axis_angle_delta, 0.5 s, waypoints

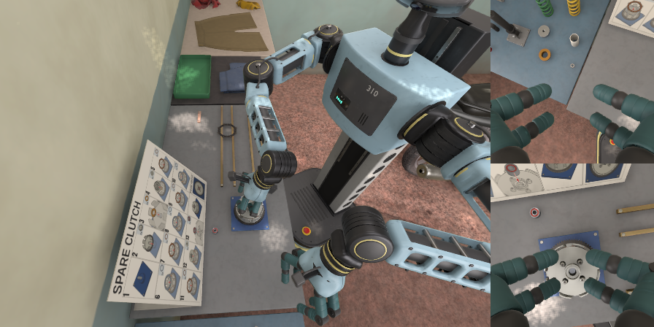R 502 60 798, 31 -18 -93, -49 -87 0, 25, tips 19 -21 109, 19 21 109, -19 21 109, -19 -21 109. L 512 349 894, 45 11 -89, 1 -99 -12, 41, tips 19 28 113, 19 -28 113, -19 -28 113, -19 28 113. Base. Camera 653 348 1450, -27 -52 -81, -91 42 4

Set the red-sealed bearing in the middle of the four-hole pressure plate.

right position: 0.1 -4.2 4.7; rotation: 0.23 -0.97 0.01 1.1; gripper: 2.6; thumb: 0.0 -0.1 0.0; index: 0.0 0.0 0.0; middle: 0.0 0.0 0.0; ring: 0.0 0.0 0.0
left position: 2.5 -5.9 0.1; rotation: -0.25 -0.05 -0.97 4.9; gripper: 3.0; thumb: 0.0 -0.4 -0.3; index: 0.0 0.4 -0.3; middle: 0.0 0.5 -0.3; ring: 0.0 -0.5 -0.3
base: 0.0 0.0 0.0
